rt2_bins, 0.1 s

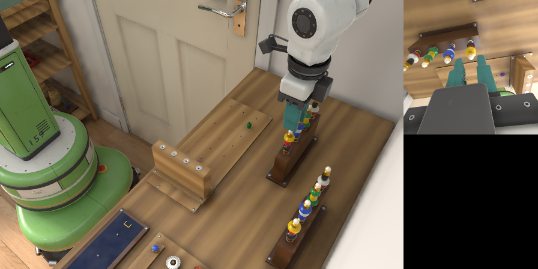R 897 113 190, 0 0 -100, -6 -100 0, 22. Base. Camera 1015 -381 688, -38 55 -75, 84 54 -3

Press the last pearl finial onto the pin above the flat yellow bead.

0 128 128 128 128 128 128 195 128 128 128
